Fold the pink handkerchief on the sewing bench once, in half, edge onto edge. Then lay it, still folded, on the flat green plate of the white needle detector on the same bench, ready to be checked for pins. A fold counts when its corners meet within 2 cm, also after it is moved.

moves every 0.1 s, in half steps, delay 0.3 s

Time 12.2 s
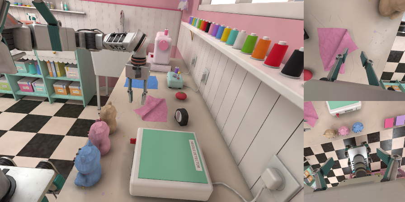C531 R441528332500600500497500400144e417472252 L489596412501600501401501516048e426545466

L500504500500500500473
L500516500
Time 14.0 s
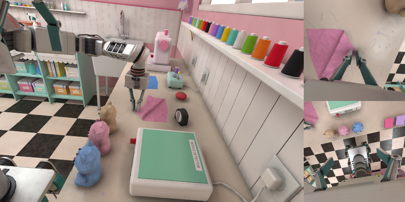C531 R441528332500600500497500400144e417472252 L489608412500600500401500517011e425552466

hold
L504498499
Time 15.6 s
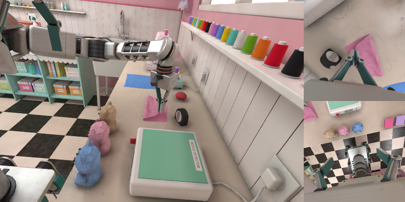C531 R441528332500600500497500400144e417472252 L520600400505600500425504566002e441549438

L506508500501502498500
hold
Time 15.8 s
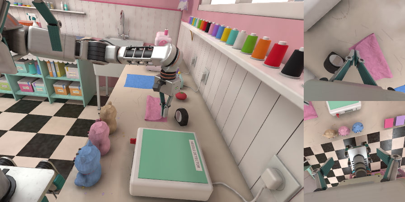C531 R441528332500600500497500400144e417472252 L523604398506600499431504572002e443550432

hold
hold
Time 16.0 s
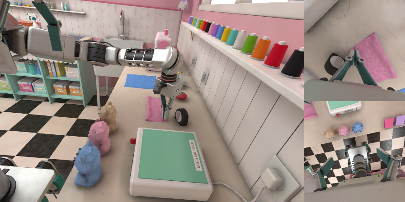C531 R441528332500600500497500400144e417472252 L525606398507600499432505573002e443552431

hold
L500498500500500500514
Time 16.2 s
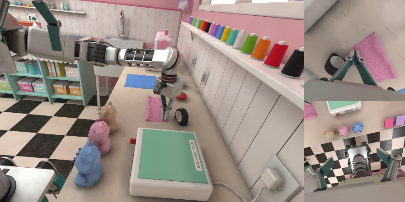C531 R441528332500600500497500400144e417472252 L525606398506600499432505573002e443552430

L500498500500500500520
L501500498
L504504495
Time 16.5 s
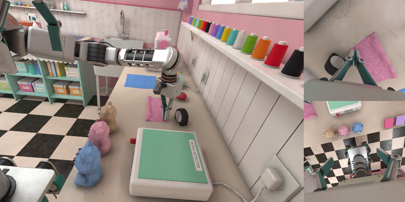C531 R441528332500600500497500400144e417472252 L525606398507600499432505573002e443552430

L510506489
L517504481
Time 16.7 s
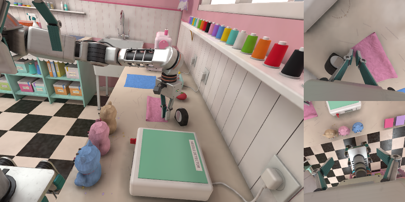C531 R441528332500600500497500400144e417472252 L525606398507600499432505573021e443551430

L523502476
L524502474
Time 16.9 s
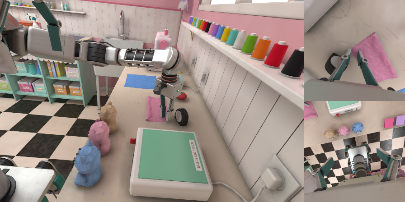C531 R441528332500600500497500400144e417472252 L525606397507600499432505573022e443551430

L517508483
L508512490
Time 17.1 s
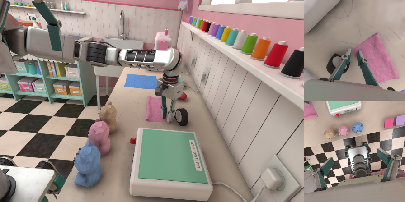C531 R441528332500600500497500400144e417472252 L527606396506600499432505573022e444551427

L503512497
hold
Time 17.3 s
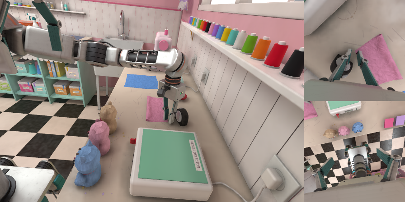C531 R441528332500600500497500400144e417472252 L528607394506600499432505573022e445550423

hold
hold
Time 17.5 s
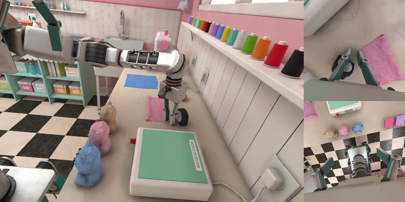C531 R441528332500600500497500400144e417472252 L529607393506600499432505573022e445549421

L500500500500492500500
L500492500498484499503
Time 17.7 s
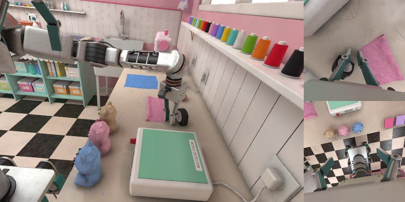C531 R441528332500600500497500400144e417472252 L529607393506600500432505573022e445549420

L500480500498472499500
L500466500498462499504
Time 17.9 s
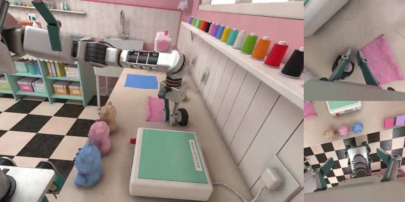C531 R441528332500600500497500400144e417472252 L529607393506600500432505573022e446549420

L499458502498456499500
L497458501497452501500
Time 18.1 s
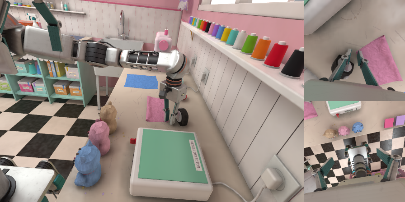C531 R441528332500600500497500400144e417472252 L529607393506600500428505570025e446549420

L497468503499452502500
L494478504499452502504
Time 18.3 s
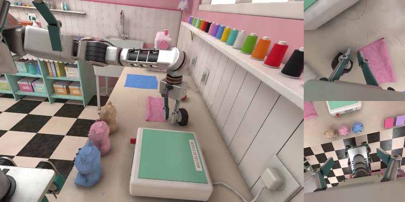C531 R441528332500600500497500400144e417472252 L529604393507600500421505561026e446548421

L492488506499452502500
L491494507497452501503
